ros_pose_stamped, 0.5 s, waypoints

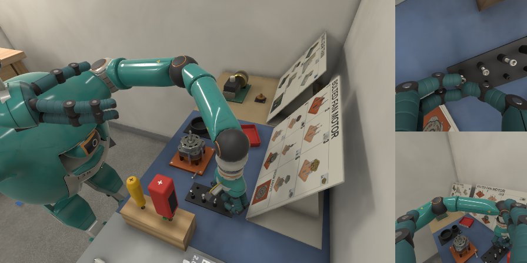R 386 -55 1213, 53 84 -9, 83 -54 -16, 126, tips 0 -75 146, 12 74 147, -12 74 147. L 621 27 833, 0 0 -100, -89 45 0, 0, tips 0 10 129, 12 -8 131, -12 -5 129. Base. Camera 697 -286 1387, -33 68 -66, 92 39 -6
right_pose: {position: {x: 0.3858, y: -0.0547, z: 1.2126}, orientation: {x: -0.673, y: -0.305, z: -0.561, w: 0.373}}
right_gripper: {position: 0.1261}
right_thumb: {thumb_x: 0.0000, thumb_y: -0.0749, thumb_z: 0.1456}
right_index: {index_x: 0.0115, index_y: 0.0736, index_z: 0.1467}
right_middle: {middle_x: -0.0115, middle_y: 0.0736, middle_z: 0.1467}
left_pose: {position: {x: 0.6210, y: 0.0266, z: 0.8331}, orientation: {x: 0.526, y: -0.850, z: -0.002, w: 0.001}}
left_gripper: {position: 0.0000}
left_thumb: {thumb_x: 0.0000, thumb_y: 0.0102, thumb_z: 0.1291}
left_index: {index_x: 0.0115, index_y: -0.0076, index_z: 0.1309}
left_middle: {middle_x: -0.0115, middle_y: -0.0051, middle_z: 0.1294}
base: {forward: 0.0000, left: 0.0000, turn_left: 0.000}

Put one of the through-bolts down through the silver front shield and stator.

right_pose: {position: {x: 0.3857, y: -0.0547, z: 1.2125}, orientation: {x: -0.673, y: -0.305, z: -0.561, w: 0.373}}
left_pose: {position: {x: 0.6211, y: 0.0265, z: 0.8454}, orientation: {x: 0.525, y: -0.851, z: -0.002, w: 0.001}}
left_thumb: {thumb_x: 0.0000, thumb_y: 0.0084, thumb_z: 0.1279}
left_index: {index_x: 0.0115, index_y: -0.0054, index_z: 0.1303}
left_middle: {middle_x: -0.0115, middle_y: -0.0043, middle_z: 0.1288}
base: {forward: 0.0000, left: -0.0006, turn_left: 0.000}
